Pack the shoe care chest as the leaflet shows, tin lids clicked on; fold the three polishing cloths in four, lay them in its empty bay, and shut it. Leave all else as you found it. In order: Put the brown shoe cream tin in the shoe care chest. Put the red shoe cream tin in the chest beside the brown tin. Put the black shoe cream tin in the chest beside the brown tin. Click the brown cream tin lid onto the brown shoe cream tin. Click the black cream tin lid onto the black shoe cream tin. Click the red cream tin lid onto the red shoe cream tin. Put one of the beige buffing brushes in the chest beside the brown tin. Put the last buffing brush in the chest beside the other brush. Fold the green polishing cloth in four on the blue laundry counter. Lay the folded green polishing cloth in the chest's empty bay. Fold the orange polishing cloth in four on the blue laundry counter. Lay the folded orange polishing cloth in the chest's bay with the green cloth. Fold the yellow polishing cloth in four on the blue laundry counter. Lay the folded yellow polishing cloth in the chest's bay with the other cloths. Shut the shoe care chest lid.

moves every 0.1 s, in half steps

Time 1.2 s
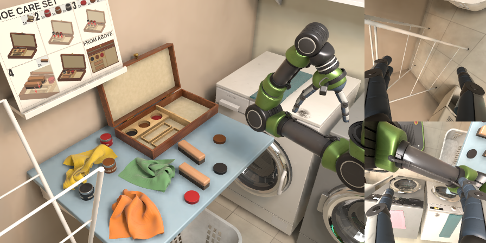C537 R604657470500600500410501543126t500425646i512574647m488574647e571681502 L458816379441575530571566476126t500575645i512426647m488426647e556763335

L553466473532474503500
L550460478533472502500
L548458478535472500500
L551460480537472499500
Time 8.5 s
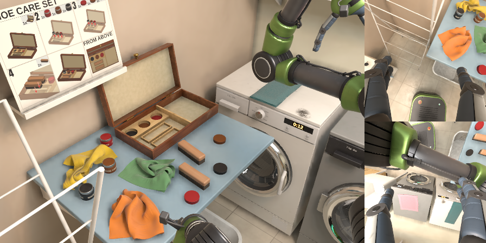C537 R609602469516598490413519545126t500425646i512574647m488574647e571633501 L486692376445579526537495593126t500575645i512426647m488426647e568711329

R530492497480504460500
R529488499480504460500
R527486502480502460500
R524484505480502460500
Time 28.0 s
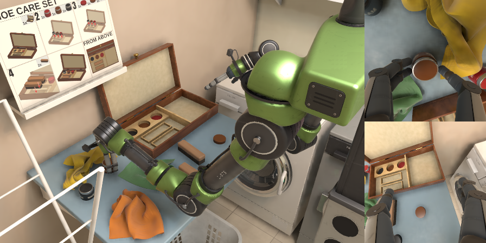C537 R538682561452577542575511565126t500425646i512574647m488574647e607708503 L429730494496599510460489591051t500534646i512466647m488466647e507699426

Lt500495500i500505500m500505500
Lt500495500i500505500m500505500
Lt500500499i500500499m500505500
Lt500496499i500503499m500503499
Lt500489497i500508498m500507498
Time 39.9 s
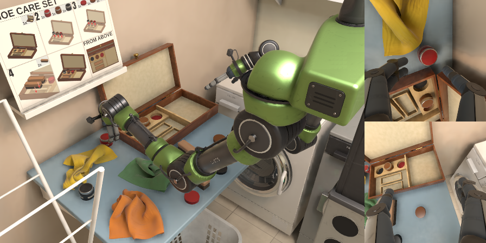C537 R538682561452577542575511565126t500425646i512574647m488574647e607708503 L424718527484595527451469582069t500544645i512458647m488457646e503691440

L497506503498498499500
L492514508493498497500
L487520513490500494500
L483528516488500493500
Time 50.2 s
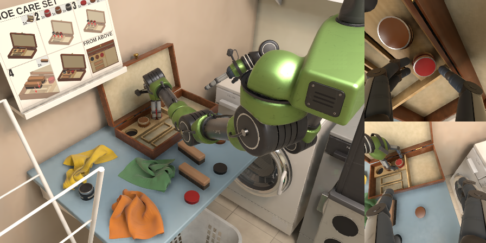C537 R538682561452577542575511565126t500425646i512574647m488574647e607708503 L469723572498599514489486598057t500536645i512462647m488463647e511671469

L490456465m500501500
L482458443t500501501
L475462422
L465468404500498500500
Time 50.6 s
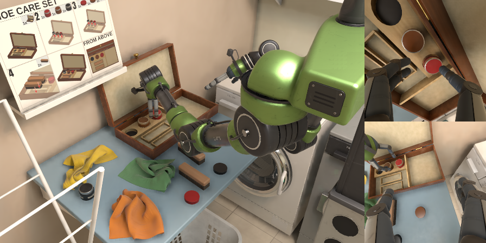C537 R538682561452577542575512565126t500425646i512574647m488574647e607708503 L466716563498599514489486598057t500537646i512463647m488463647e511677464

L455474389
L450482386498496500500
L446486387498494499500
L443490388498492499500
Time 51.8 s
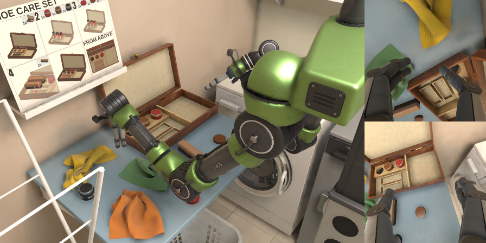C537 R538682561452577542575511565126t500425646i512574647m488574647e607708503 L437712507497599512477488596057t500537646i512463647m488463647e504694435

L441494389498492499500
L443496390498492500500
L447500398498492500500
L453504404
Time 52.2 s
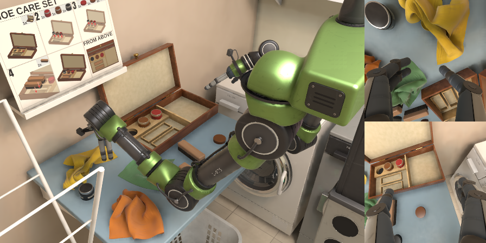C537 R537682561452577542575511565126t500425646i512574647m488574647e607708503 L427711489497599511472489595057t500537646i512463647m488463647e501695428

L458508409498496500500
L463514414
L467516422
L469518423
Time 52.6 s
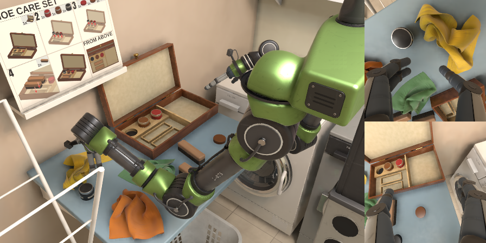C537 R537682561452577542575511565126t500425646i512574647m488574647e607708503 L421714475497599510471489595057t500537646i512463647m488463647e500696421

L469518423
L470518427
L475514438
L483510453
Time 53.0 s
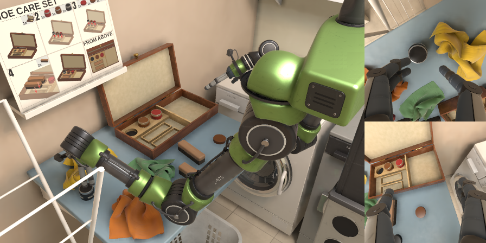C537 R537682561452577542575511565126t500425646i512574647m488574647e607708503 L416717464497599510471489595057t500537646i512463647m488463647e498697416

L488506468
L493502481
hold
hold
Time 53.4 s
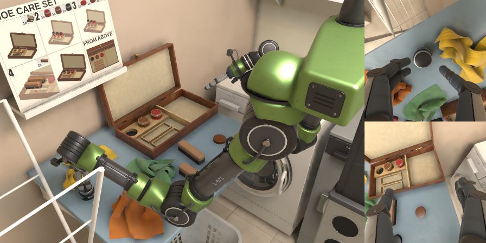C537 R537682561452577542575511565126t500425646i512574647m488574647e607708503 L414717461497599510471489595057t500537646i512463647m488463647e498697415

hold
hold
hold
hold
L504498501
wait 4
L502502500t500504500i500497500m500497500
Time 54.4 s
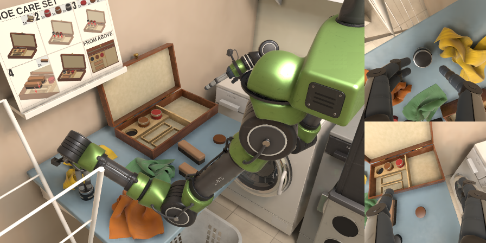C537 R537682561452577542575511565126t500425646i512574647m488574647e607708503 L415717461497599510471489595057t500537646i512463647m488463647e498697415

L502506500
L502514500m500497500
L501520498
L501528498
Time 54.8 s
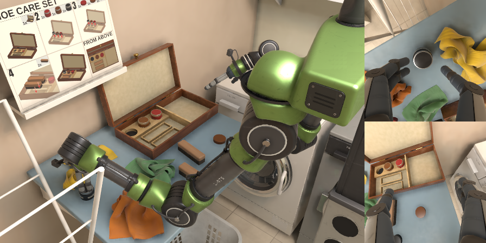C537 R537682561452577542575511565126t500425646i512574647m488574647e607708503 L415719461497599510471489595063t500541646i512460647m488461647e499697415

L501534498
L501538498
L501538498
L500532498500500500500
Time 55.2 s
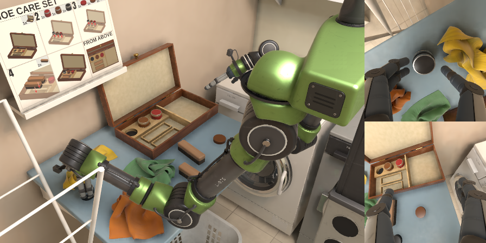C537 R537682561452577542575511565126t500425646i512574647m488574647e607708503 L415726461497599510471489595063t500541646i512460647m488461647e500698414

L502528500
L500520500
L502514500
hold
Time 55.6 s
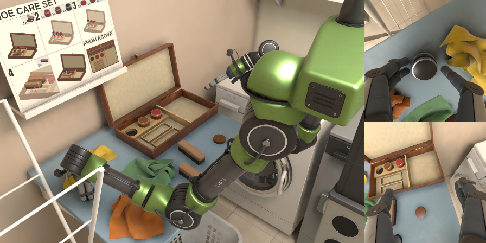C537 R537682561452577542575511565126t500425646i512574647m488574647e607708503 L414730461497599510471490595063t500541646i512460647m488461647e501699414

hold
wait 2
Lt500495500i500505500m500505500
hold
Lt500495500i500505500m500505500
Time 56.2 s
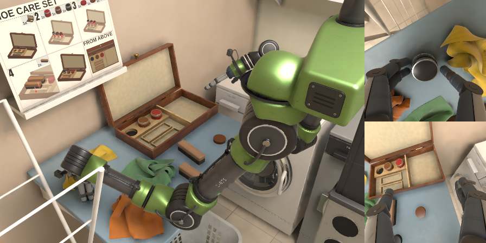C537 R537682561452577542575511565126t500425646i512574647m488574647e607708503 L414730461497599510471490595058t500538646i512463647m488463647e501699414

Lt500495500i500505500m500505500
Lt500495500i500505500m500505500
Lt500495500i500505500m500505500
Lt500495500i500505500m500505500
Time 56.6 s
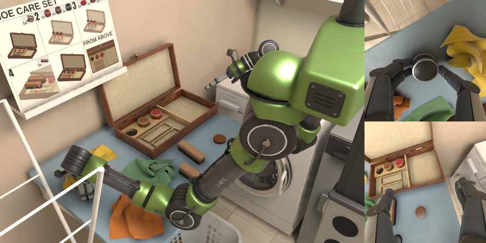C537 R537682561452577542575511565126t500425646i512574647m488574647e607708503 L414730461497599510471490595047t500533646i512468647m488469647e501699414

Lt500499500i500500499m500505500
Lt500496499i500503499m500502499
Lt500490497i500507498m500506498
Lt500483495i500512498m500511497
Lt500483495i500514497m500513497
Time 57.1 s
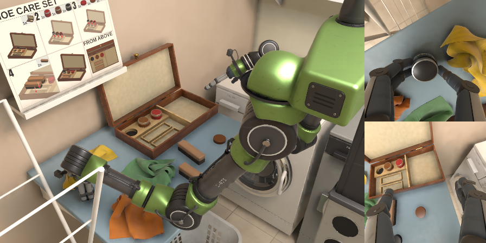C537 R537682561452577542575511565126t500425646i512574647m488574647e607708503 L414730461497599510471490595044t500530645i512468646m488470646e501699414

hold
hold
L502490500
L502480500
L502464501
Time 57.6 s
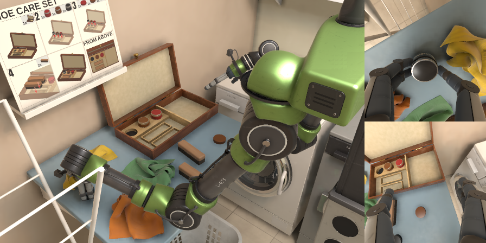C537 R537682561452577542575511565126t500425646i512574647m488574647e607708503 L414730461497599510471490595044t500530645i512468646m488470646e501699414

L505450503
L508436508
L510430516
L519436535
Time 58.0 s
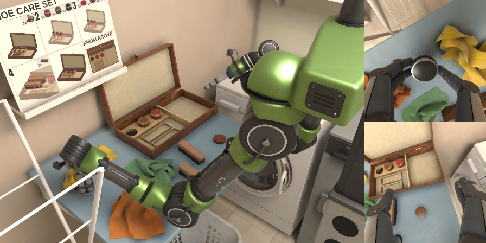C537 R537682561452577542575511565126t500425646i512574647m488574647e607708503 L415720462497599510471489595044t500530645i512468646m488470646e499697415

L526452556500498500500
L534468582500496500500
L543482601
L548490616500496500500
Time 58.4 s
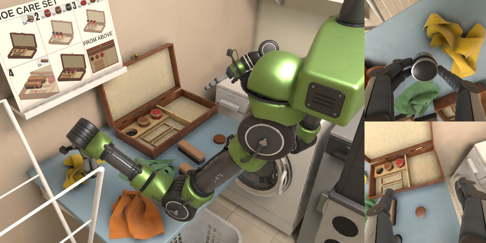C537 R537682561452577542575511565126t500425646i512574647m488574647e607708503 L420714474497599510470490595044t500530645i512468646m488470646e499696420

L550496622500496500500
L549496620500496500500
L548496616502496500500
L548496616502496500500
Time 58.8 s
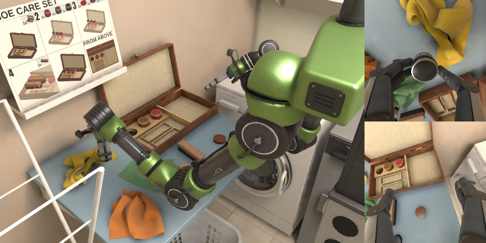C537 R537682561452577542575511565126t500425646i512574647m488574647e606708503 L428714494497600509468490594044t500530645i512468646m488470646e501695429

L549496618502494500500
L549496618
L548496616500496502500
L546498615500496502500
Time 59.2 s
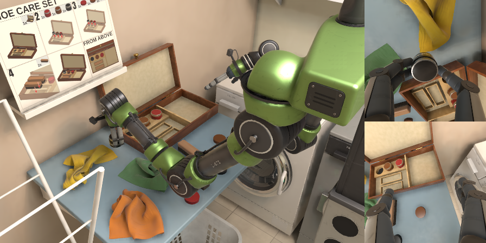C537 R538682561452577542575511565126t500425646i512574647m488574647e607708503 L435713514497600510465490593044t500530645i512468646m488470646e503692438

L543498613500496502500
L538500606502494500500
L531502597502494500500
L524508583
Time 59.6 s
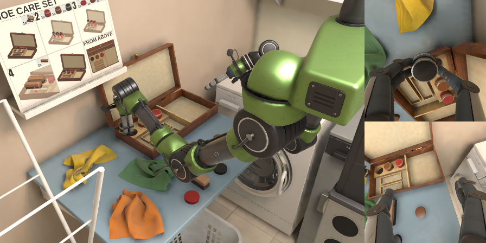C537 R538682561452577542575511565126t500425646i512574647m488574647e607708503 L441714532497599509462490592044t500530645i512468646m488470646e504686448

L518512568500496502500
L512518549500496502500
L507524531
L504530516
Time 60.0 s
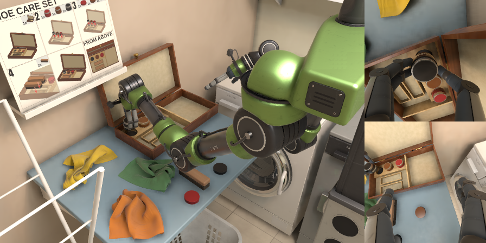C537 R538682561452577542575511565126t500425646i512574647m488574647e607708503 L444717542496599509460490591044t500530645i512468646m488470646e505682454

L501528506
L500522500
L501516498
hold
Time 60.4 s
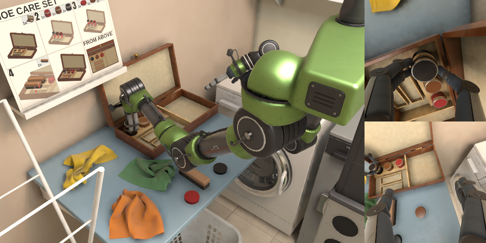C537 R538682561452577542575511565126t500425646i512574647m488574647e607708503 L444721543496599509460490591044t500530645i512468646m488470646e505683454

hold
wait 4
L499498496t500486497i500515497m500514497
hold
hold
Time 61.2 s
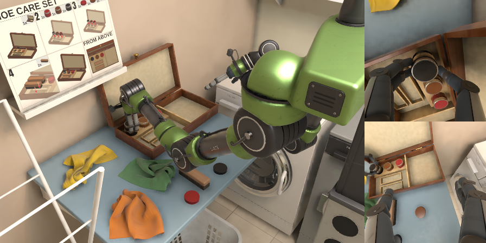C537 R538682561452577542575511565126t500425646i512574647m488574647e607708503 L444722543496599509460490591044t500530645i512469646m488470646e505683454

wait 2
L501500496
L501502496
L501504496
L499506496
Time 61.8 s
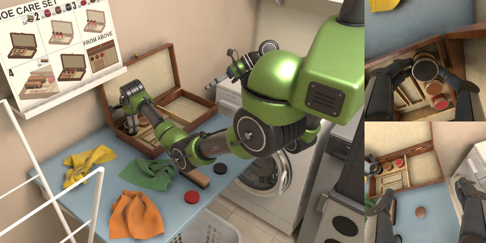C537 R538682561452577542575511565126t500425646i512574647m488574647e607708503 L444722543496599509460490591044t500531645i512469646m488471646e505683454

L500508498
L500510498
L501510498
L501510498
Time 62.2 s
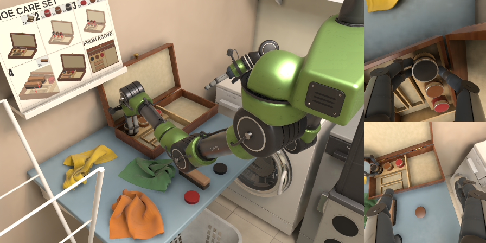C537 R538682561452577542575511565126t500425646i512574647m488574647e607708503 L443724543496599509460490591044t500531645i512469646m488471646e505683453

L501510498
L501510498
L501510498
L501508498
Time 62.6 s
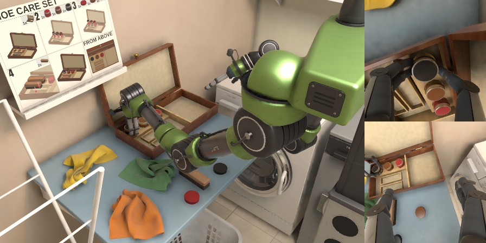C537 R538682561452577542575511565126t500425646i512574647m488574647e607708503 L443726543496599509460490591044t500531645i512469646m488471646e505684453

L501506498
L501506498
hold
L500498498
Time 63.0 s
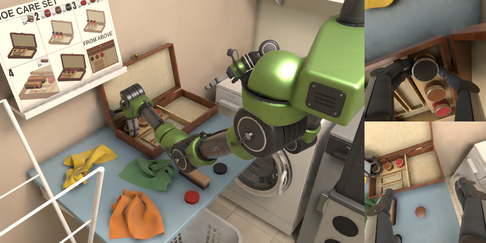C537 R538682561452577542575511565126t500425646i512574647m488574647e607708503 L444727543496599510460490591044t500531645i512469646m488471646e505683453

hold
hold
hold
hold
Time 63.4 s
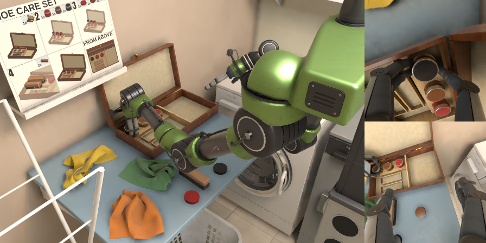C537 R538682561452577542575511565126t500425646i512574647m488574647e607708503 L443727543496599509460490591044t500531645i512469646m488471646e505683453

hold
Lt500490498i500508498m500508498
Lt500498500i500501500m500501500
Lt500501500i500499500m500499500
Lt500502500i500497500m500497500
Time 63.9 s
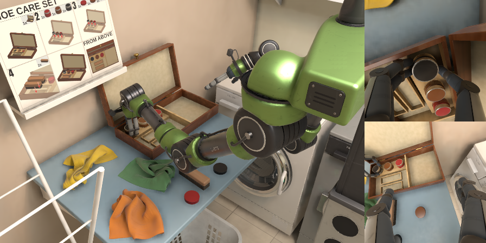C537 R538682561452577542575511565126t500425646i512574647m488574647e607708503 L444727543496599509460490591046t500532645i512468646m488470646e505683453

Lt500504500i500496500m500496500
hold
Li500497500
Lt500503500i500497500m500498500
Lt500504500m500498500
Li500497500
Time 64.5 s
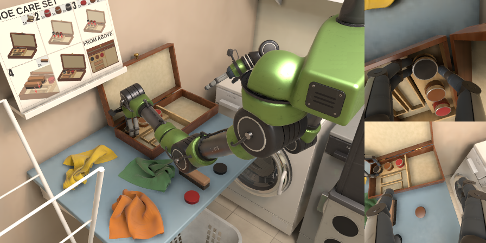C537 R538682561452577542575511565126t500425646i512574647m488574647e607708503 L443727543496599509460490591051t500534645i512466646m488467646e505683453

hold
Lt500504500
Li500497501
hold
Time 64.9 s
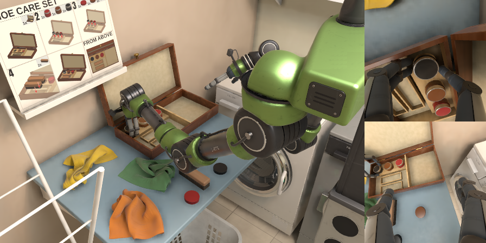C537 R538682561452577542575511565126t500425646i512574647m488574647e607708503 L444727543496599509460490591053t500536645i512465646m488466646e505683453

hold
hold
R501502494498502499500t500507500i500494500m500494500 L501496498m500501500
R500508490495506497500t500512500i500488500m500488500 L501490498
R500518482488512495500t500511500i500489500m500489500 L501480498i500497500
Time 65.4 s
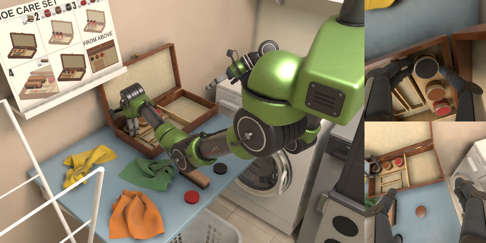C537 R538683560453578542576512564114t500434646i512565647m488565647e607708503 L444726543496599509460490591056t500537645i512463647m488466646e505684453

R498526474484518492500t500511499i500490499m500490499 L501468496
R498534467477522489500t500511500i500489500m500489500 L501456487502502501500t500499500i500501500m500499500
R499542461474526488500t500511500i500489500m500489500 L502450475507506503500i500503500
R499546459472530486500t500512500i500488500m500488500 L503448452511514504500
